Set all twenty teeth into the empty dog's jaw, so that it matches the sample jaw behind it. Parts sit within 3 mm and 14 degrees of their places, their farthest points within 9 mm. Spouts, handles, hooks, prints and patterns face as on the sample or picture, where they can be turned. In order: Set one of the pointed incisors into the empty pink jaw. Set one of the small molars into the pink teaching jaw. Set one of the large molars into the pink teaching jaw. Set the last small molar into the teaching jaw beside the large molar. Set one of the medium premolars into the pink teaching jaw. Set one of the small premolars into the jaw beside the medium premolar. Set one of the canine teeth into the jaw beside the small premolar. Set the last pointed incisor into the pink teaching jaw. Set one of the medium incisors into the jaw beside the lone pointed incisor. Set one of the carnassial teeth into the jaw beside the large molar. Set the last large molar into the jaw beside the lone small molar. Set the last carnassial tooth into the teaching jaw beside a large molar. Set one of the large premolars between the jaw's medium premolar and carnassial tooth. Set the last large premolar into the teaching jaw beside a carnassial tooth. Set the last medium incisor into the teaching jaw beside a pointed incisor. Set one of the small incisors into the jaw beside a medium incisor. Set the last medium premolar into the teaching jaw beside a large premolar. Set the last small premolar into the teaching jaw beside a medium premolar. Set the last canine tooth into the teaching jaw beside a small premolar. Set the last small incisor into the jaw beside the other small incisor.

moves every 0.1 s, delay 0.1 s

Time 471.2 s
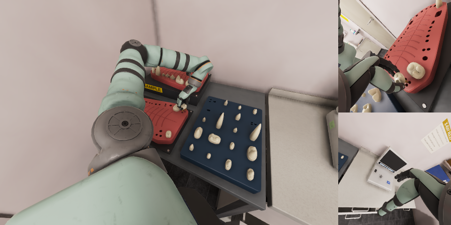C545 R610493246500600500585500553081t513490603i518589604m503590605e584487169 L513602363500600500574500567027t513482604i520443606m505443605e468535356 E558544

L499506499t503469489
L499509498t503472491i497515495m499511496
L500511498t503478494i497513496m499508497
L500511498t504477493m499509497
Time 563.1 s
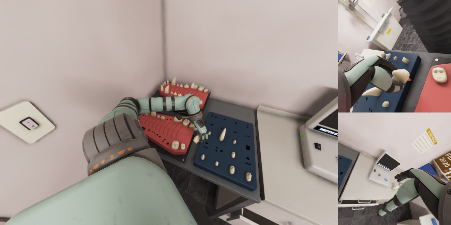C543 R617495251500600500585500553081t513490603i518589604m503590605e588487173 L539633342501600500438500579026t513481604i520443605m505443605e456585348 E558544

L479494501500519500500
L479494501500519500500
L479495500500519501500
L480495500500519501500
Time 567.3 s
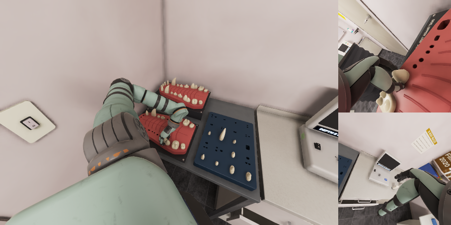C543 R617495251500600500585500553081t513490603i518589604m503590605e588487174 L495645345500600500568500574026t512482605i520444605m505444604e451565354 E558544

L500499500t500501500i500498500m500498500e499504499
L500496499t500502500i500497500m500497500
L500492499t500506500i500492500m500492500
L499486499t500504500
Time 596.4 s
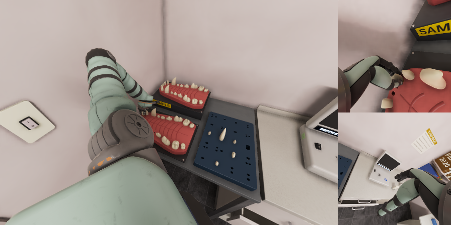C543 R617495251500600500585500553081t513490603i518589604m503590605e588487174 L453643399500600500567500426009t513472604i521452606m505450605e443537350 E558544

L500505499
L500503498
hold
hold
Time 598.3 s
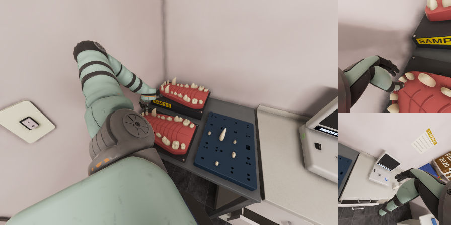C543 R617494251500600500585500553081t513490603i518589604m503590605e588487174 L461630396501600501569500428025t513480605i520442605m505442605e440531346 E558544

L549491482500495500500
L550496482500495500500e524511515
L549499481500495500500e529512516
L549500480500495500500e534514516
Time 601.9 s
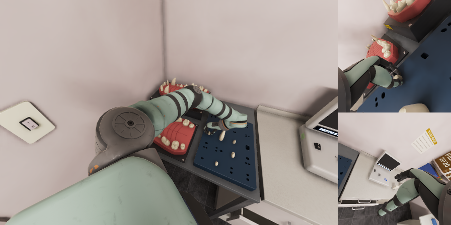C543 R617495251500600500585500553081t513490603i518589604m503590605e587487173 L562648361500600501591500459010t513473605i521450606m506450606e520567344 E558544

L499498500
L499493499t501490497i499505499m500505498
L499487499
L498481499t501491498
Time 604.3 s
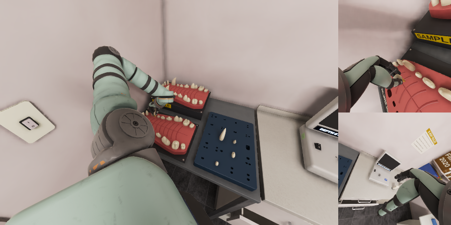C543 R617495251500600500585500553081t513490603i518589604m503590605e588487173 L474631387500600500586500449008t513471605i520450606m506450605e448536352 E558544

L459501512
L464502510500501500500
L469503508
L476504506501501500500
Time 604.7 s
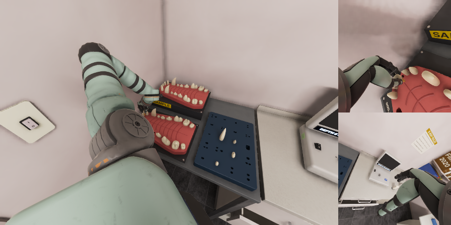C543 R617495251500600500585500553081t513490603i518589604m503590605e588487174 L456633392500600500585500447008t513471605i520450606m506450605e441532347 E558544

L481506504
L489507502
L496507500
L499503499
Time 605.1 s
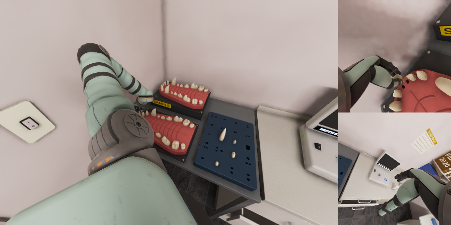C543 R617495251500600500585500553081t513490603i518589604m503590605e588487173 L450636394500600500585500447008t513471605i520450606m506450605e441533347 E558544

hold
hold
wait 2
L500501499500502500500t501489496i499506497m499505498
L500504499500503500500t502483494i498509497m499508497
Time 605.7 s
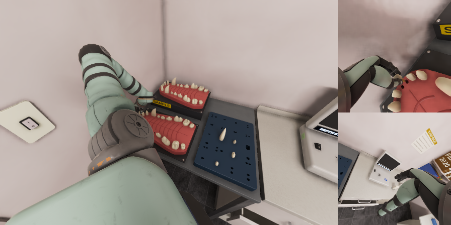C543 R617495251500600500585500553081t513490603i518589604m503590605e588487173 L449637394500600500585500447008t513471605i520450606m506450605e441533348 E558544

L500506499500503500500t502481492i498510496m499509496
L500507499500503500500
L500509498m499509496
L500511498
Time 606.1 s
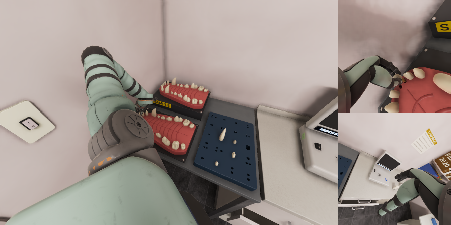C543 R617495251500600500585500553081t513490603i518589604m503590605e588487173 L450640394500600500582500443006t513470604i520451605m505451605e442535349 E558544

L500511498
L500509498
L500507498
L500505498
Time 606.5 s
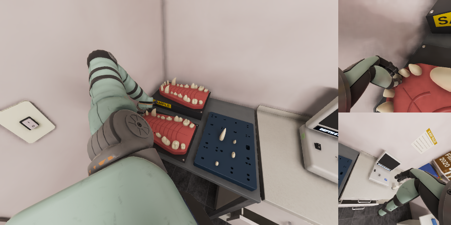C543 R617495251500600500585500553081t513490603i518589604m503590605e588487174 L450645394500600500582500442006t513469604i521451605m504451605e444539350 E558544

L500503498
hold
hold
hold
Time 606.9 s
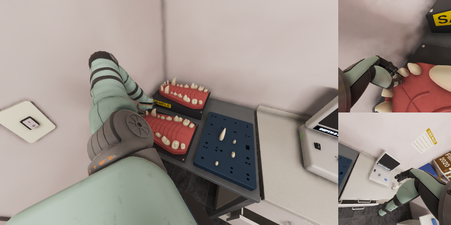C543 R617495251500600500585500553081t513490603i518589604m503590605e588487174 L449646395500600501582501443006t513469604i521451605m504452605e444539351 E558544

Lt501491497i499505498m500504498
L500501499t500499500i500500501m500501500
L500500499t500501500i500499500m500499500
Lt500502500i500498500m500498500
L500499499i500497500m500497500
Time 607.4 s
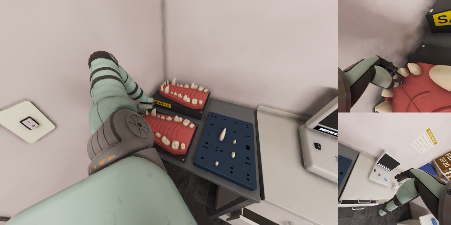C543 R617495251500600500585500553081t513490603i518589604m503590605e588487174 L449646394500600501582500442009t513471604i521450606m504451605e444539351 E558544

L500497499t500502500i500496500m500497500
L500492499t500508500i500492500m500492500
L501486498500499500500t500507500m501494500
L504479495500497500500i499496500
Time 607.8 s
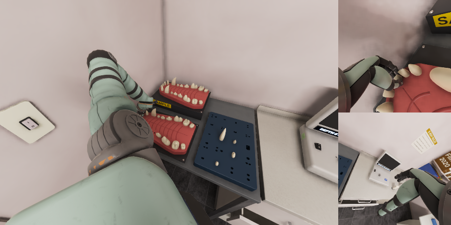C543 R617495251500600500585500553081t513490603i518589604m503590605e588487173 L450644394500600500582500443018t513475604i521444605m504445605e444538350 E558544

L509476493500493500500
L517479489500487500500
L524484486500483500500
L527489486500482500500
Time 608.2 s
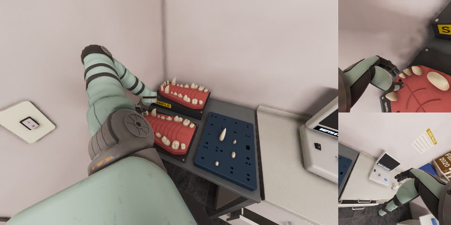C543 R617495251500600500585500553081t513490603i518589604m503590605e588487174 L456635391500600500589500455024t513479604i520442605m505442605e442534349 E558544

L528493486500481500500
L527495486499481500500
L527496485499481500500
L526497484500481500500
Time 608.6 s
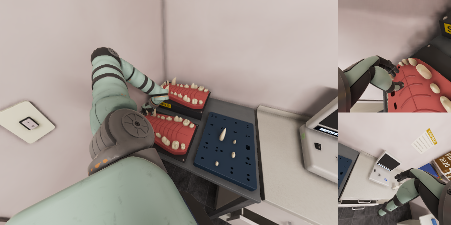C543 R617495251500600500585500553081t513490603i518589604m503590605e588487173 L468633385500600500599500483024t513479604i520442605m505442605e447537351 E558544

L526498485500481500500e519506508
L526499485500482500500
L527499485500482500500
L527499485500481500500
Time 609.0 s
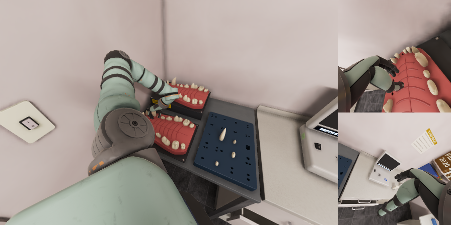C543 R617495251500600500585500553081t513490603i518589604m503590605e588487173 L480633379500600500599500512024t513479604i520442605m505442605e455540355 E558544

L526499485500481500500
L526500485500481499500
L526500485500481499500
L526499485500481500500
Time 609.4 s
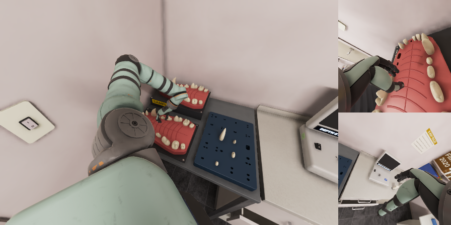C543 R617495251500600500585500553081t513490603i518589604m503590605e588487173 L492633373500600500592500540024t513479604i520442605m505442605e462544357 E558544

L526499485500481500500
L526500485500481499500
L526500485500482499500
L527499485500482500500
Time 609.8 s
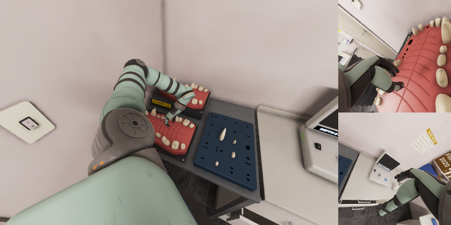C543 R617495251500600500585500553081t513490603i518589604m503590605e587487173 L504634367500600501576500565024t513479604i520442605m505442605e468548359 E558544

L527499484500481500500
L526500485500481499500
L525500485500481499500
L526499485500481499500
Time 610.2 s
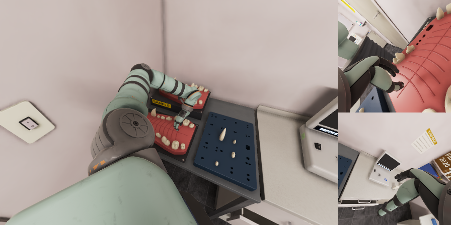C543 R617495251500600500585500553081t513490603i518589604m503590605e587487173 L516634361500600501554500584024t513479604i520442605m505442605e472553359 E558544

L526499485500481499500
L526500485500481500500
L527500485500481500500
L526499485500481499500
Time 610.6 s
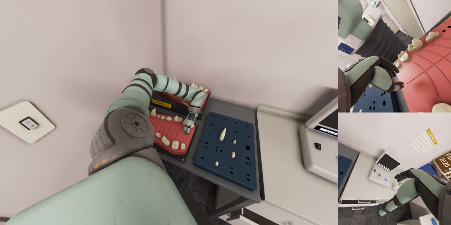C543 R617495251500600500585500553081t513490603i518589604m503590605e587487173 L528635355499600501527500596024t513479604i520442605m505442605e476557359 E558544

L526499485500482499500
L526499485500482499500
L526500485500481499500
L526500485500481499500
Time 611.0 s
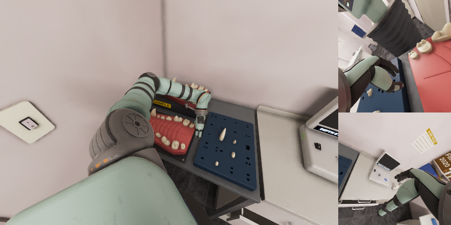C543 R617495251500600500585500553081t513490603i518589604m503590605e587487173 L540635349500600500499500600024t513479604i520442605m505442605e478562358 E558544

L526499485500481499500
L526499485500481499500
L526500484500481499500
L526499485500481499500
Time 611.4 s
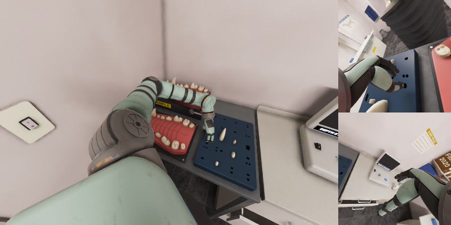C543 R617495251500600500585500553081t513490603i518589604m503590605e587487173 L552636343500600500470500595024t513479604i520442605m505442605e481566358 E558544

L526500485500481500500
L526500485500481500500
L526500485500481499500
L526501485500481499500
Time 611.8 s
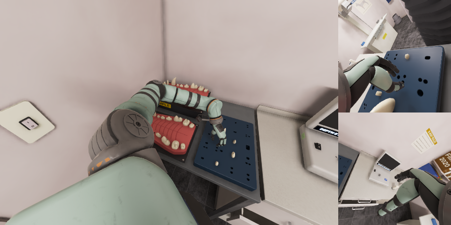C543 R617495251500600500585500553081t513490603i518589604m503590605e587487173 L564636337499600500444500583024t513479604i520442605m505442605e484569357 E558544

L526501485500481499500
L526502485500481499500
L526503485501481500500
L526504485501481500500
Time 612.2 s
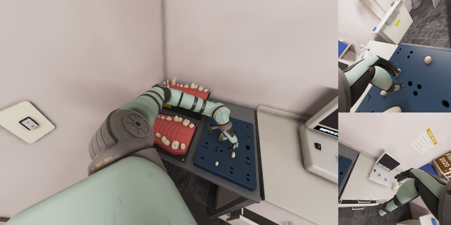C543 R617495251500600500585500553081t513490603i518589604m503590605e587487173 L576638331500600500422500563024t513479604i520442605m505442605e490572355 E558544

L524507486500482499500
L518511490500487499500
L510515493501492500500
L503514496
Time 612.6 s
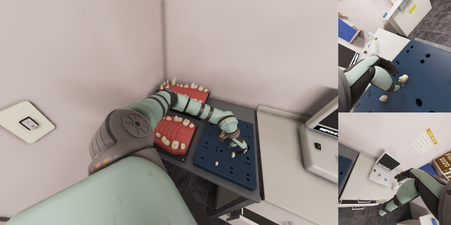C543 R617495251500600500585500553081t513490603i518589604m503590605e587487174 L586642326500600500410500544024t513479604i520442605m505442605e497576352 E558544

L500510499
L499505500500500499500
hold
hold
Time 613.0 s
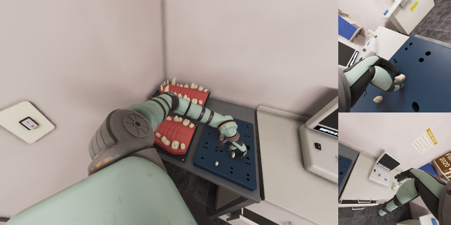C543 R617495251500600500585500553081t513490603i518589604m503590605e587487173 L586647326500600500409500542024t513479604i520442605m505442605e498579350 E558544

hold
L499500499t500495500i500505500m500505500
L499502500
Li500505500m500505500
Lt500496500i500505500m500506500
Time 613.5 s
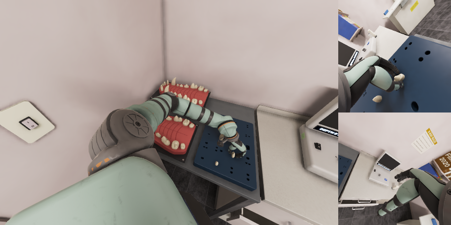C543 R617495251500600500585500553081t513490603i518589604m503590605e587487173 L586647326500600500409500542018t513476604i520445605m505446606e498580350 E558544

Lt500497500i500505500m500505500
Lt500496500i500505500m500506500
Lt500498500i500501500m500502499
L499498499t501494498i500502499m500503498
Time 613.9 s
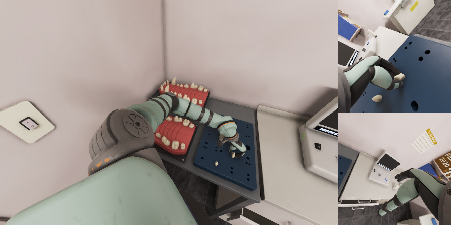C543 R617495251500600500585500553081t513490603i518589604m503590605e587487173 L586647326500600500409500542012t513474605i520449606m505450606e498580350 E558544

L499494499t501490497i499504498m500505497e502494502
L499487500
L498480500t501489497i499506498m499506498
L495475500500502500500
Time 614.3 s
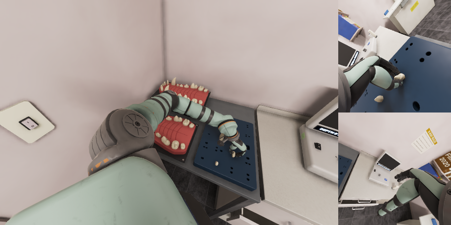C543 R617495251500600500585500553081t513490603i518589604m503590605e587487173 L586645326500600500409500542011t513473604i520450605m506450605e498577351 E558544

L482477505500507500500i499505499
L469482509500513500500
L460486512500517501500
L457490513500518501500
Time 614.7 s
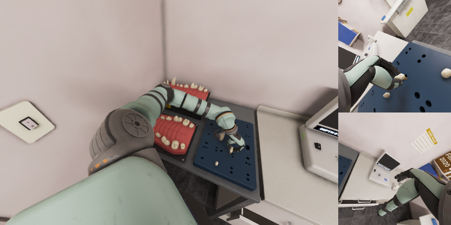C543 R617495251500600500585500553081t513490603i518589604m503590605e587487174 L579636328501600501414500551011t513473605i520450606m505451606e491571355 E558544

L457492514500518500500
L457494514499519500500
L457495513499519501500
L457495512500519501500
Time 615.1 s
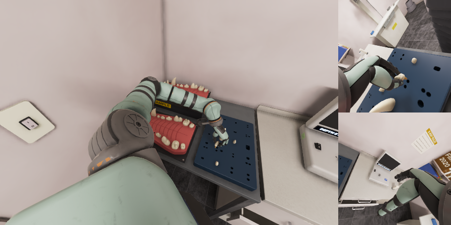C543 R617495251500600500585500553081t513490603i518589604m503590605e587487173 L561633334501600500431500573010t513473605i520450606m505451606e478565358 E558544

L457496513500519501500
L457496513500518501500
L457495513500519501500
L457496513500519501500
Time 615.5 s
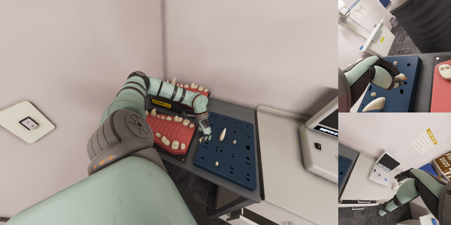C543 R617495251500600500585500553081t513490603i518589604m503590605e587487173 L542631340501600500454500589010t513473605i520450606m505451606e467559358 E558544

L457496513500518501500
L457496513500519501500
L457495513500519501500
L457495513500519501500
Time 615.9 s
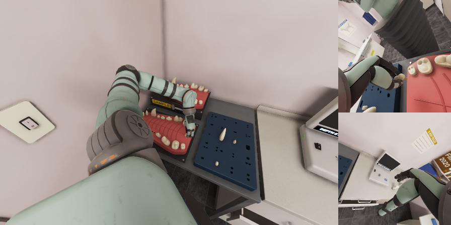C543 R617495251500600500585500553081t513490603i518589604m503590605e588487173 L523629346500600500481500598010t513473605i520450606m505451606e459553357 E558544

L457496513500519501500
L456496513500518501500
L457497513500518500500
L457498512500519500500
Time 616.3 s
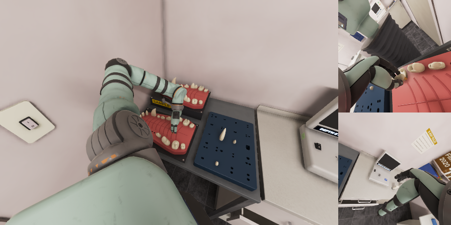C543 R617495251500600500585500553081t513490603i518589604m503590605e588487173 L504628352500600500508500600010t513473605i520450606m505451606e452546355 E558544

L457500512501519501500
L459502512501518501500
L464505511500516501500t500490497m500505498
L468509509500513501500
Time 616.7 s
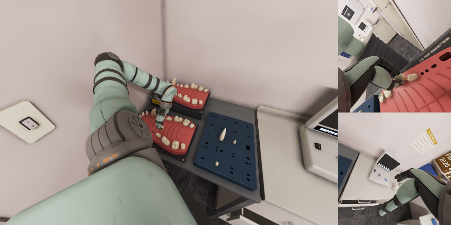C543 R617495251500600500585500553081t513490603i518589604m503590605e588487174 L486628358501600500536499593010t513473605i520450606m505451606e447541352 E558544

L477512506500510501500
L485513503501507501500
L492511501
L497508500500501500500
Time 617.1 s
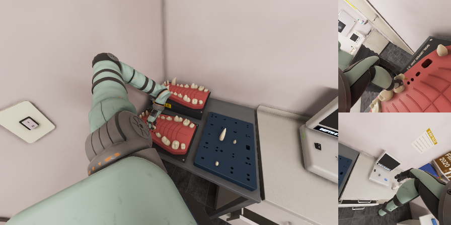C543 R617495251500600500585500553081t513490603i518589604m503590605e588487174 L476634361500600500550500587010t513473604i520450606m505451606e446541352 E558544

L499504499
hold
L500498498501500500500
hold
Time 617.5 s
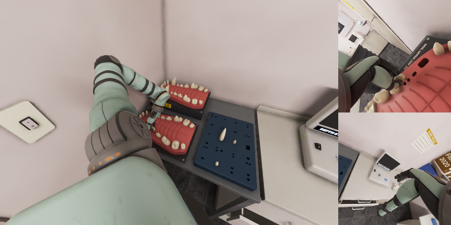C543 R617495251500600500585500553081t513490603i518589604m503590605e588487173 L475637362500600500551500586010t513473604i520450606m505451606e446543352 E558544

hold
L500500499t500488496i499506498
L500503500t501482494i499508497m500508496
L500505500i499509497
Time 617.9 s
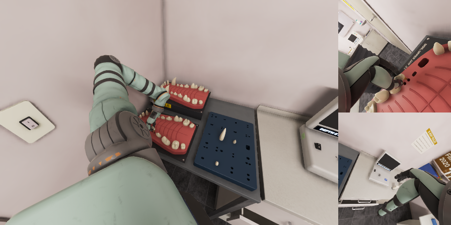C543 R617495251500600500585500553081t513490603i518589604m503590605e588487174 L475637362500600500551500586010t512473604i520450606m505451606e446543352 E558544

L499506499500499500500t501482494m499509496
L499509498m499509496
L500511497
L499511497
